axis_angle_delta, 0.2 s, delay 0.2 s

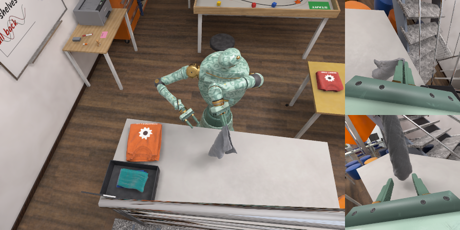R 457 -131 269, 54 80 -26, 83 -56 1, 50. L 581 85 586, 59 45 -67, 77 -56 30, 3. Base. Camera 1272 80 1766, -48 -23 -85, -29 95 -9

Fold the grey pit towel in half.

right position: 0.0 0.1 0.0
left position: 0.0 0.1 0.0; rotation: -0.13 -0.10 0.99 0.2; gripper: 0.0
base: 1.6 -7.0 3.9
